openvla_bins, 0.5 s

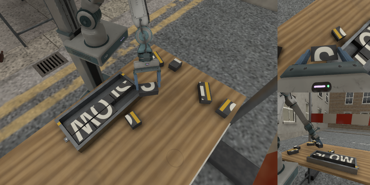R 44 -31 706, 10 94 34, -99 13 -6, 93. Base. Camera 698, -2 -56 -83

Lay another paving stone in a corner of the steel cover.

96 130 128 127 87 67 187 128 128 128
